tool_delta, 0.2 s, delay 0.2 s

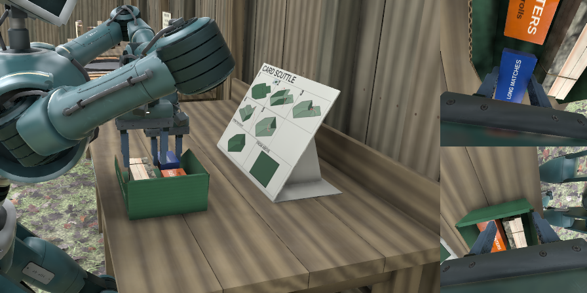R -148 336 870, -1 100 0, -95 -1 -31, 65. L -129 423 1096, 0 100 0, -95 0 -31, 49. Base. Camera 474, 1 33 94, 100 -3 0

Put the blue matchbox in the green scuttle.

R500500500 L500499533501500500515 B500500500
